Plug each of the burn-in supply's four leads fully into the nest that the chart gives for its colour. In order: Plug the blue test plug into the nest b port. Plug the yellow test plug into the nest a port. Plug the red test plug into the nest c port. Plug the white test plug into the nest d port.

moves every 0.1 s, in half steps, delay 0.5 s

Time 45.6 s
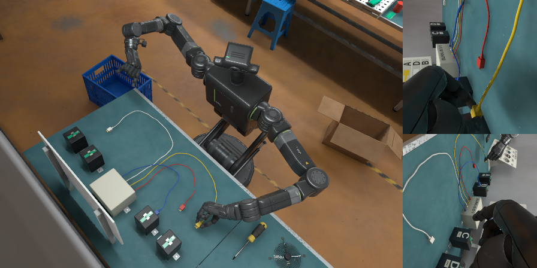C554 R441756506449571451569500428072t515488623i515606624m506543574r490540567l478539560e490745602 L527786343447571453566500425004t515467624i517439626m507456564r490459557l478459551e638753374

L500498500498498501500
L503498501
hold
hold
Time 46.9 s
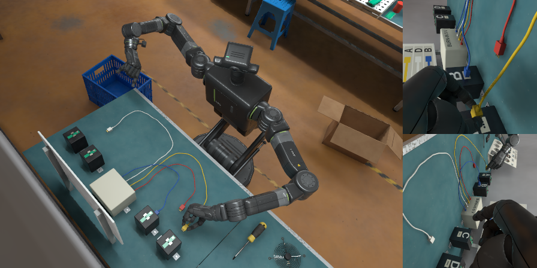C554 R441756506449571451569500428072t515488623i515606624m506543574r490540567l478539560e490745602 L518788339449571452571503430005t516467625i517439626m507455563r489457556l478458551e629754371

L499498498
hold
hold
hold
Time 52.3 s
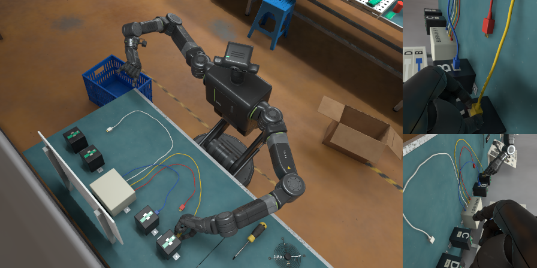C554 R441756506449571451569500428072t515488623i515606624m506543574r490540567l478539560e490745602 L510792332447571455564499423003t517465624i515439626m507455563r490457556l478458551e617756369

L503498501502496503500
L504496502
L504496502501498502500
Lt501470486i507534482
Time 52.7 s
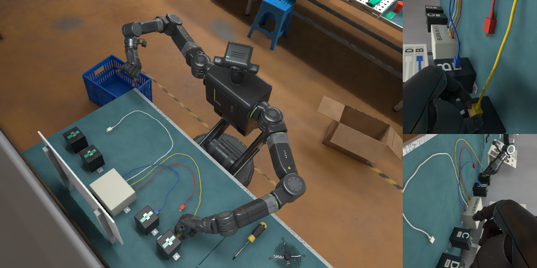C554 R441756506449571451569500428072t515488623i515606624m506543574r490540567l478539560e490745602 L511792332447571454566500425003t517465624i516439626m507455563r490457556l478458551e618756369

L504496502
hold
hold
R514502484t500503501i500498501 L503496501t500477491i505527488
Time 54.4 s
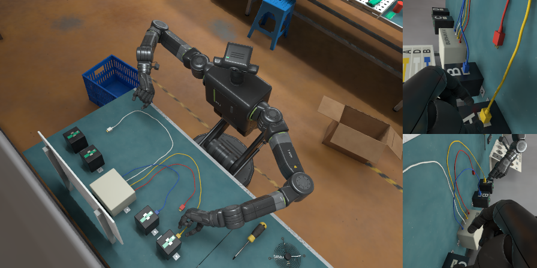C554 R461767471449571451569500428029t515516625i515577626m506543574r490540567l478539560e469750585 L519784338447571453567502426016t515474624i515432625m507455566r490457559l478460553e629752371

R560522404t500502500i500499500l501500500 L605460544m500500502l500500501
R560520404 L605462544501498497500m500500502r500500501
R561518406 L604462543
R560516404i499501500 L604462543499498498500e570512569
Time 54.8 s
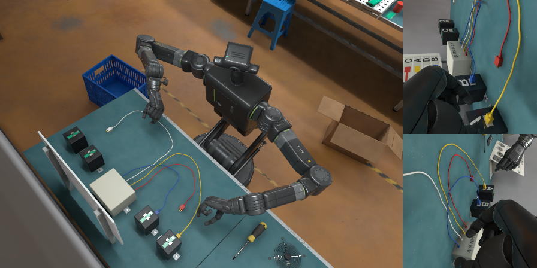C554 R474772452449571451569500428019t515523625i516570626m506543574r490540567l478539560e455757561 L538775346447570453568502426017t515475624i515431625m506456571r490460565l479461558e648750379

R558514406e512510371 L594464539
R558514406 L583468537
R558512406 L569472529502500499500
R558514406500498500500 L551480524502498499500
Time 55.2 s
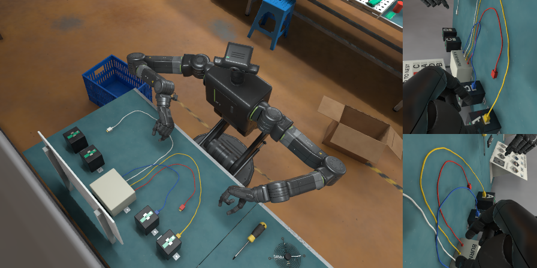C554 R486776432449571451569500428016t515525625i516568626m506543574r490540566l479539559e449764532 L559767355448571452569501428016t515475624i515431625m506457574r490460566l478461559e665750392

R558512406 L529488515
R558512406
R558512406
R555512408
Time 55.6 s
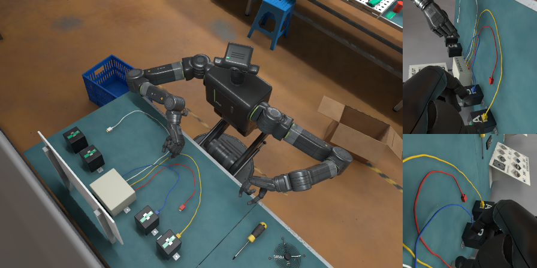C554 R498779412449571451569500428017t515524625i515569626m506543574r490540566l479539559e454766506 L577761362449570451570500428016t515475624i515431625m506457574r490460566l478461559e676753405

R551510413
R546508420
R538506437e549488447
R529504453e534478464
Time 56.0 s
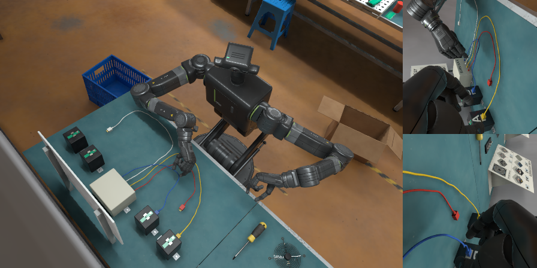C554 R511782392449571451570500428017t515524625i515569626m506543574r490540566l479539559e464767485 L580760363449571451570500429016t515475624i515431625m506457574r490460566l478461559e678753407

R513500475e517480482
hold
hold
hold
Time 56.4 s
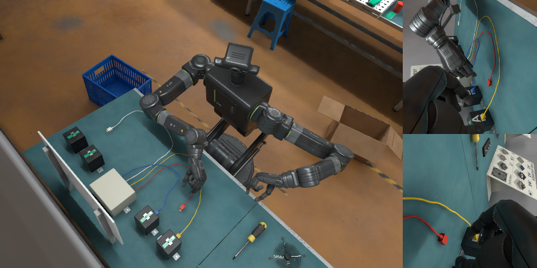C554 R521784376449571451570500428017t515524625i515569626m506543574r490540566l479539559e476766471 L580760363450571451570500429016t515475624i515431625m506457574r490460566l478461559e678753407

hold
hold
hold
R499496503 L499496503
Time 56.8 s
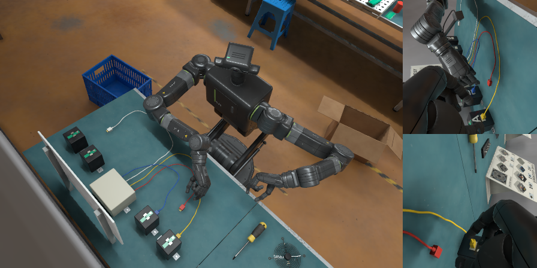C554 R523785373449571451570500428017t515524625i515569626m506543574r490540566l479539559e478764469 L580760363449571451570500429016t515475624i515431625m506457574r490460566l478461559e678753407

R498494504
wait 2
R502498503
hold
R497506499500498500500
R488518493500492500500
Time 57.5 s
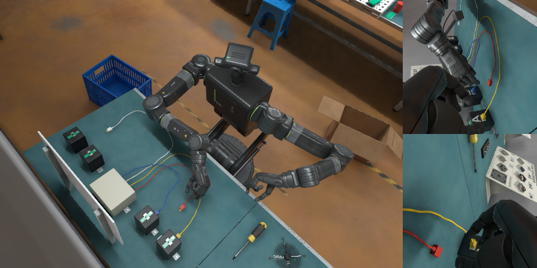C554 R522784373450571451570500428017t515524625i515569626m506543574r490540566l479539559e477763469 L580760363449571451570500429016t515475624i515431625m506457574r490460566l478461559e678753407

R479534485500490500500
R471546481498488501500
R474548481498488501500
R479540485500488500500
R486530490500490500500 L500496504
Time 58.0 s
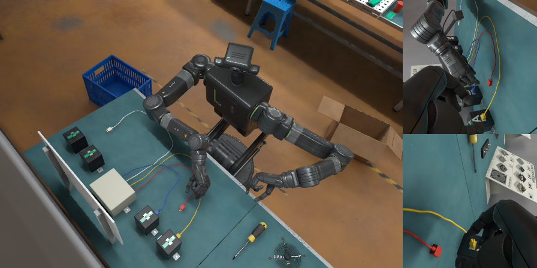C554 R522785372450571450571500429017t515524625i515569626m506543574r490540566l479539559e477764470 L580760363449571451570500429016t515475624i515431625m506457574r490460566l478461559e678753407

R491522494500492500500
R495518496
R495512496
R497508499
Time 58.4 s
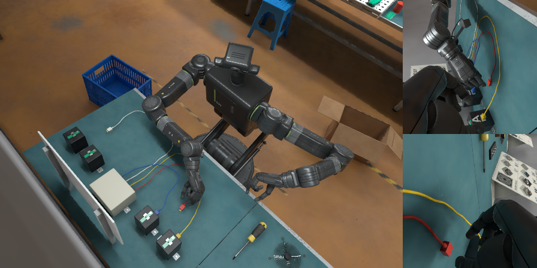C554 R517794368454570446576500435017t515524625i515569626m506543574r490540566l479539559e476769472 L580760363450571451570500429016t515475624i515431625m506457574r490460566l478461559e678753407

hold
R499498503
hold
hold
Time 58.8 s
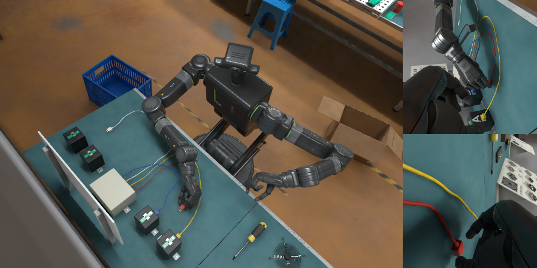C554 R516800366456571444579500439017t515524625i515569626m506543574r490540566l479539559e476771473 L580760364449571451570500429016t515475624i515431625m506457574r490460566l478461559e678753407

R501498502t500506500i500494500
R499500503
Rt500506500i501494500
Rt500505500i501494500
Rt500505500i501494500
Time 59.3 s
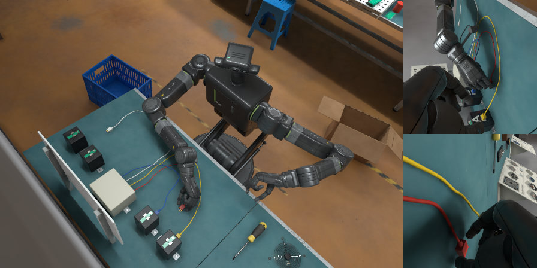C554 R515800366457571444579500439017t515524625i515569626m506543574r490540566l479539559e476771473 L580760363449571451570500429016t515475624i515431625m506457574r490460566l478461559e678753407

Rt500502499i500497499
Rt501507497i501493497m500500499r500501499l500500499
Rt501513496i502488496m500500497r500500497l500500497
Rt501516495i502486495
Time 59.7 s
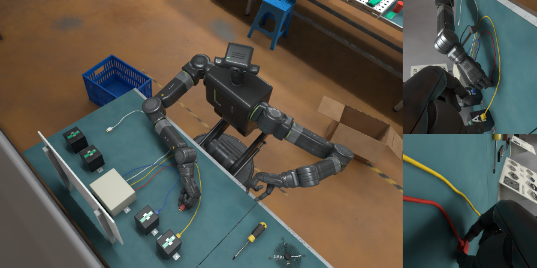C554 R515801366457571444579500439007t515531625i516562626m506543574r490540566l479539559e476771473 L580760363449571451570500429016t515475624i515431625m506457574r490460566l478461559e678753407

Rm500500497r500500497l501500497
Ri502486495m500500497r500500497
Rm500500497r500500497l500500498
Rm500500497r500500497l500500498
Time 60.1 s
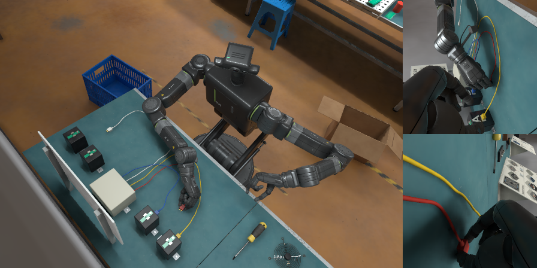C554 R515801366457571444579500439005t515532624i516560625m506543573r490540565l479539558e476771473 L580760363449571451570500429016t515475624i515431625m506457574r490460566l478461559e678753407

R501490502
R501476502m500500497r500501497l500501498
R495458508
R488442518t502514496m500500497l500501498
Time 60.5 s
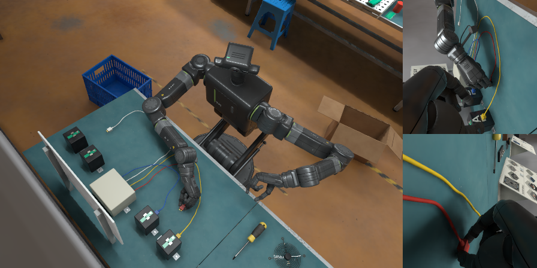C554 R515801366456571444579500439004t515533624i516560625m506544569r491540561l479539555e476771473 L580760363449571451570500429016t515475624i515431625m506457574r490460566l478461559e678753407

R466434536m500501498r499501499
R445440559
R425452576e436474570
R419462585500502500500m500501499r500502499l500501499e436480582
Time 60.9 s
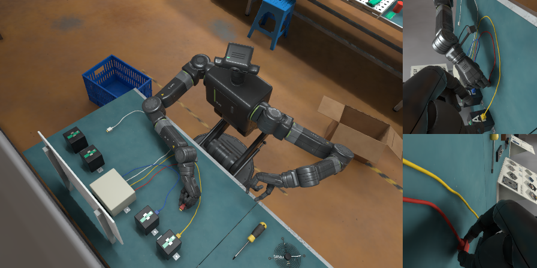C554 R515797366457571444579500439004t515533624i516560625m506544565r491540558l479540553e476769472 L580760363449571451570500429016t515475624i515431625m506457574r490460566l478461559e678753407

R416470585500504500500e441486586 Le499508498
R416480585500506500500e449492590
R415486586
R415488586502506499500
